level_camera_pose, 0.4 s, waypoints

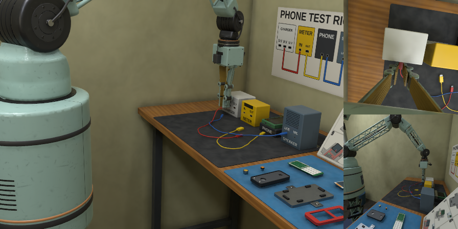R 238 464 1698, 0 100 0, 42 0 -91, 15. Base. Camera 523, 1 30 95, 100 -3 0
R559616675500600500542500409015 B500500500

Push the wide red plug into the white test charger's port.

R562616676500600500542500409000
